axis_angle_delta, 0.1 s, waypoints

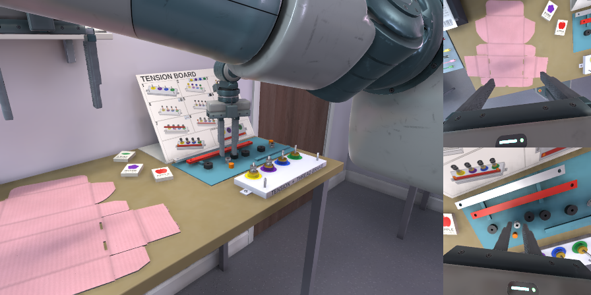R 580 1 40, -1 0 -100, -36 -93 0, 30. L 471 473 271, 0 0 -100, 0 -100 0, 128. Base. Camera -106 539 380, 75 -56 -35, -60 -80 0

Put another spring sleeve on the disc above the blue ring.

right position: 0.0 0.0 -0.1; rotation: 0.25 -0.93 0.26 0.3
left position: 0.0 -0.1 0.0; rotation: 0.61 -0.80 -0.02 0.1
base: 0.0 0.0 0.0
